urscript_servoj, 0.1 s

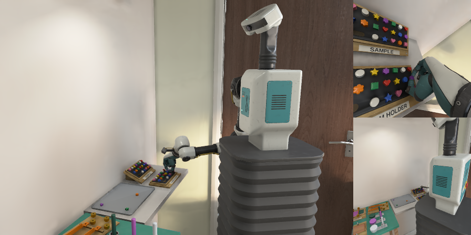R joints -14 25 100 -13 -71 75, 336 -455 839, 2 -3 -100, 46 -89 4, 3, tips 18 33 107, 18 58 108, 6 43 69, -10 41 61, -22 40 55. Torso joints 453. Base. Camera 451 1013 1445, -11 -98 -19, -99 11 0
servoj([-0.2516, 0.4387, 1.7494, -0.2340, -1.2460, 1.3113])
rq_move(248)
set_thumb([0.018, 0.033, 0.107])
set_index([0.018, 0.058, 0.108])
set_middle([0.006, 0.043, 0.069])
set_ring([-0.010, 0.041, 0.061])
set_little([-0.022, 0.040, 0.055])
set_torso([0.453])
set_base([0.000, 0.000, 0.0000])

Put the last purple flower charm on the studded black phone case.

rq_move(253)
set_thumb([0.017, 0.034, 0.105])
set_index([0.018, 0.057, 0.107])
set_ring([-0.010, 0.041, 0.062])
set_little([-0.021, 0.040, 0.055])
